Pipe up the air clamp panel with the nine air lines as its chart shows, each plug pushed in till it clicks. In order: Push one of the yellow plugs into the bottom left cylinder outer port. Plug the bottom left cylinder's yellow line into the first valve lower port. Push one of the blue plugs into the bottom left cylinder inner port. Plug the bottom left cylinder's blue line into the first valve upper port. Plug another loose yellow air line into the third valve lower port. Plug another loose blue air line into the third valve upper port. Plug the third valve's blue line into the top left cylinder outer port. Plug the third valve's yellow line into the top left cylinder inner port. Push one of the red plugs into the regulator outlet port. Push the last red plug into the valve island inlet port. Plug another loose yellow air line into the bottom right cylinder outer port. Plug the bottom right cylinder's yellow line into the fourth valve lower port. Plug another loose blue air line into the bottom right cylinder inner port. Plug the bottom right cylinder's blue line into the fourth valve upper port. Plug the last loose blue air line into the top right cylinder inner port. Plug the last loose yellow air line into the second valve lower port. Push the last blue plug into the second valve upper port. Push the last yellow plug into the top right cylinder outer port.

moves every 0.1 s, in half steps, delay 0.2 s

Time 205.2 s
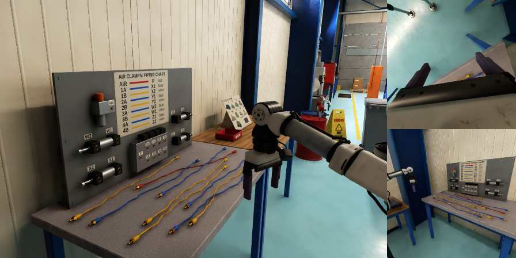C514 R551592430499600500420499440110e608563366

hold
R500494500
R500480500e500482500
R500464500e500464500
R500452500e500452500
R500450500e500452502
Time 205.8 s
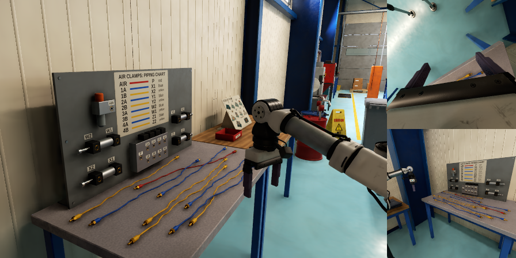C514 R551588430499600500420499440110e608559366

R500452500e500456502
R500464500e500464500
R500482500e500476498
hold
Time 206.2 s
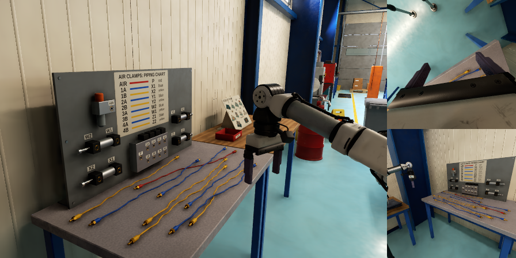C514 R551578430499600500420499440110e608550367

hold
hold
hold
hold
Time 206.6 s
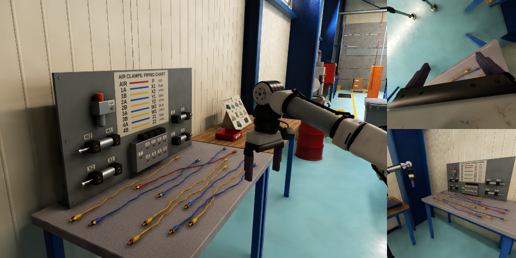C514 R551578430499600500420499440110e608549366

B504498503
B512495508
B522490515
B531486521
B540483526
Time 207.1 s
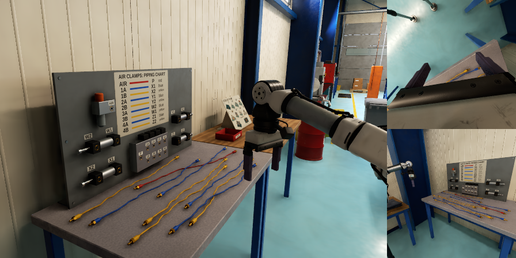C514 R549578431499600500421499438110e607549369

B547480531
B554477536
B559475540
B563474542
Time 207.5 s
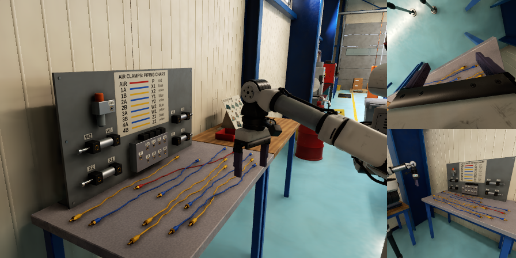C514 R540578440499600500428499431110e605549382

B565473544
B567472545
B567472545
B565473543
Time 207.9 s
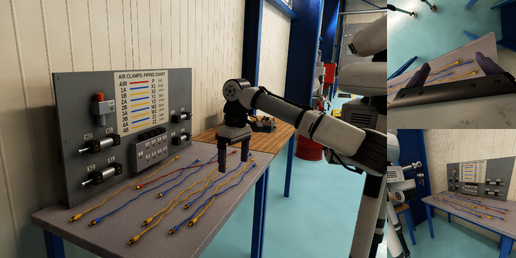C514 R529578448499600500436500423110e599549399

B561475541
B556477538
B550479534
B543481529
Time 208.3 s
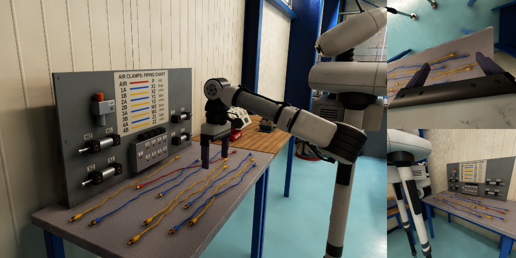C514 R516578455499600500446499416110e591549415

B535484524
B527488518
B517492512
B508497505
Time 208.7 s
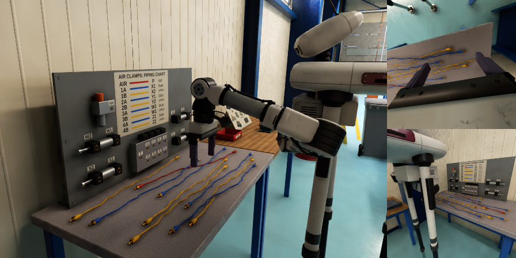C514 R508578459499600500452499412110e586549424

hold
hold
hold
hold
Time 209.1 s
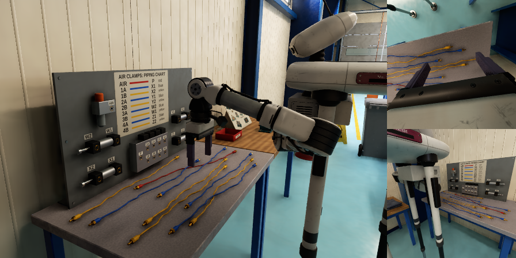C514 R507578458499600500453499412110e585549425

hold
R496498506500500502500
R487494523498500506500
R472488551495500512500e466502504
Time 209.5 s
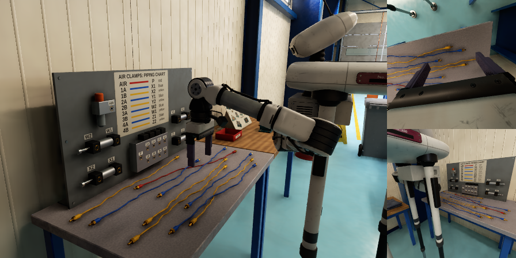C514 R506578459499600500453499412110e585549425

R460482582493500518500e444502510
R451474610495500526500e427504515
R452466636496500534500e415504522
R459460658502500540500e407504530
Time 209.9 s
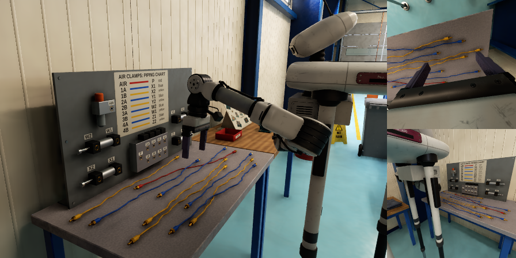C514 R498573478483599496454489412110e574549427

R472454677510502542500e400504540
R488448686518504545500e398506548
R506444684526506543500e404506552
R524444675532508539500e411506556
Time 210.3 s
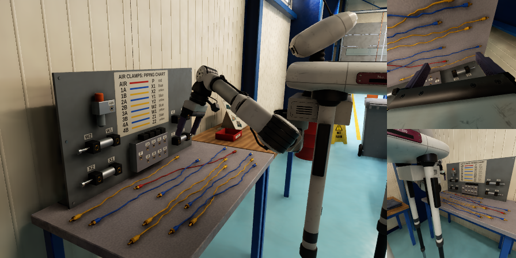C514 R493564514455589504457482411110e554549435

R541448658535510534500e421506557
R548454636535510528500e434506553
R547460608531510519500e446506546
R541470578525508513500e460506536
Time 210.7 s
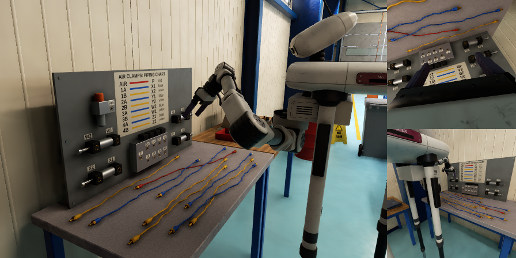C514 R500554541438575523456491411110e538549447

R528480547518506507500e475506525
R513492523
hold
R500500500
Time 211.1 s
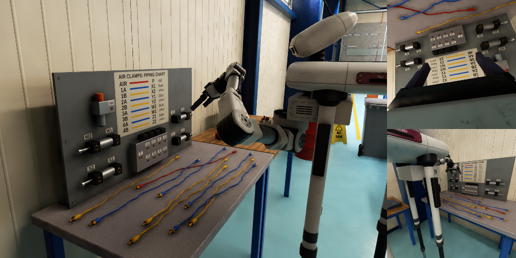C514 R506550553435567535452500412110e532550452

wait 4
R500500498
hold
hold
hold
R492506496500500502460
R483514487500500500460
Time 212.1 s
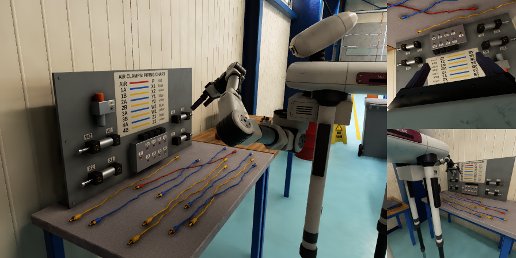C514 R506550553435567535452500412110e532550452

R465528474500496498460
R448540464500492498460
R430554453498484496460e515544473
R418562442496478494460e519538473
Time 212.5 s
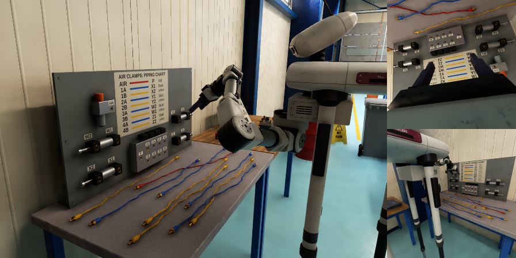C514 R498556547434568533455500411070e533557449

R411568438496474494460e517536477
R409570436496474494462e515534481
R409570436496474494500
R409570436498472492500
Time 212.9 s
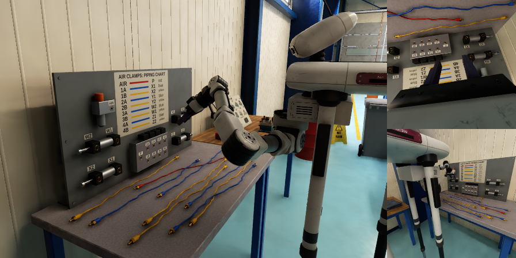C514 R482568536433571521469500405035e536565444

R409568438498472492500
R409568438498474494500e498526500
R409568438498474494500e496522502
R409568436498474492500e490522508
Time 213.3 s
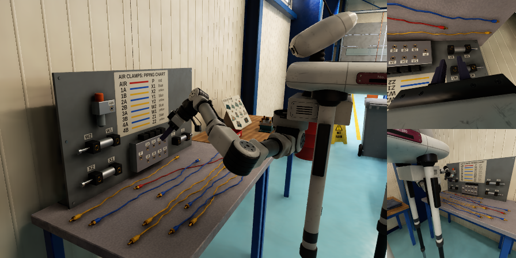C514 R463582523435575508488500401026e537571443

R409568438498474492500e483518513
R411568438500474494500
R411566438500472494500
R409564438500474494500e471520531
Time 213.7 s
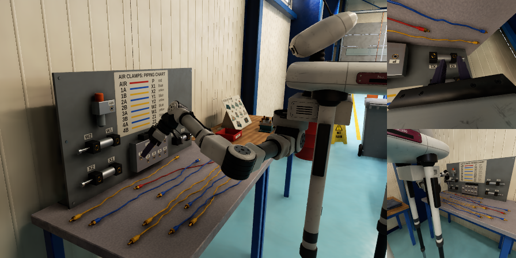C514 R444597510439579497506500400026e534576445

R409566440500474494500e468516535
R411566440500474494500e464514540
R411566440500474494500e462516546
R410564442502474494500e457516556
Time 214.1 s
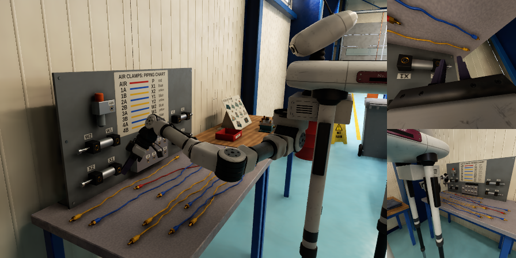C514 R423612496446583485527500404026e528580452

R412564444502474494500e457512564
R416564448502476496500e455510572
R428556457502480496500
R443546467502486498500
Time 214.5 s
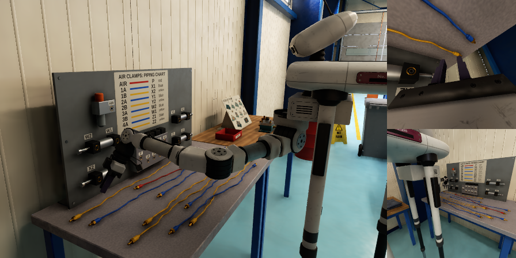C514 R406626485454586478543500410026e519583465

R461530478500492500500
R477520487
R488508495
hold
